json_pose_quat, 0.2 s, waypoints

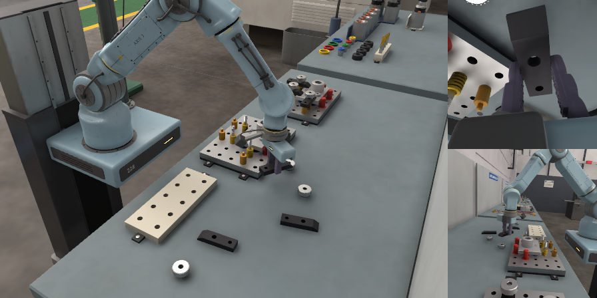R 560 117 59, 1 0 -100, 82 -57 0, 27. Base. Camera 871 -672 667, -42 72 -56, 86 51 0
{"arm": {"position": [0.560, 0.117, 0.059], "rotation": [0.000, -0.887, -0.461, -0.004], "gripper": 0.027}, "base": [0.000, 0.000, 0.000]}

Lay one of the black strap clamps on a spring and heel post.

{"arm": {"position": [0.492, 0.135, 0.109], "rotation": [-0.004, -0.781, -0.625, -0.004], "gripper": 0.000}, "base": [0.000, -0.001, 0.000]}
